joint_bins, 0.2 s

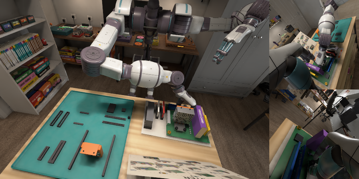R joints 102 9 -103 111 39 -56 38, 518 286 60, 24 -4 -97, 26 97 2, 8, tips 21 42 152, 23 86 154, 9 54 82. L joints 121 119 -71 139 119 -74 -17, 331 429 385, 0 0 -100, -77 64 0, 119, tips 21 12 152, 34 -127 155, 9 -129 155. Torso joints 478. Base. Camera 1056 16 694, -74 -7 -67, -15 99 7

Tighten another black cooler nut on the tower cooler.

128 128 128 128 128 128 128 50 128 123 128 128 128 128 128 128 131 128 128 128 128 128 128 128 255 128 128 128 128 128 128 128 128 128 128 128 128 128
